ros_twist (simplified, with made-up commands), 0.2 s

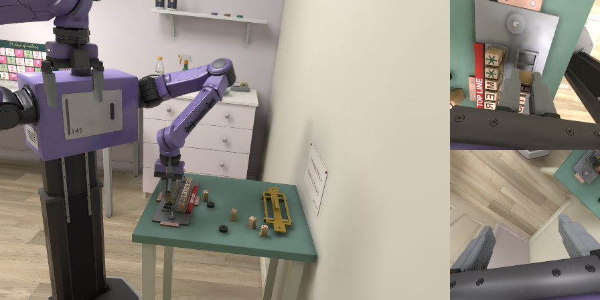R 391 -164 452, 0 0 -100, 0 100 0, 94. L 328 160 63, 0 0 -100, -75 -67 0, 18. Base. Camera 1153 -476 666, -63 68 -38, 71 70 10

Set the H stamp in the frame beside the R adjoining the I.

right_twist: {linear: {x: 0.000, y: 0.000, z: 0.000}, angular: {x: 0.00, y: 0.00, z: 0.00}}
right_gripper: {position: 0.094}
left_twist: {linear: {x: 0.002, y: -0.002, z: -0.065}, angular: {x: 0.00, y: 0.00, z: 0.00}}
left_gripper: {position: 0.000}
cmd_vel: {linear: {x: 0.000, y: 0.000}, angular: {z: 0.00}}
